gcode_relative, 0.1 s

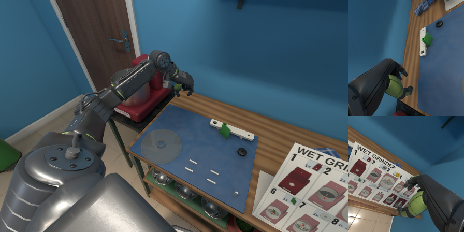R 373 -344 330, 0 1 -100, 100 -2 0, 61, tips 15 9 124, 24 85 125, 6 85 126, -10 40 66, -22 39 60. L 565 376 192, 18 18 -97, -71 71 0, 20, tips 15 -23 124, 15 -71 126, 6 -44 75, -10 -41 66, -21 -39 59. Base. Head 39 45. Camera 85 51 626, 55 44 -71, 62 -78 0

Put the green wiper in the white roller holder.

T1 G91 G1 X0.0 Y0.0 Z0.0 A0.0 B0.0 C0.0 S61.2
T2 G91 G1 X4.7 Y-21.5 Z-7.0 A0.0 B-0.6 C-3.2 S19.9
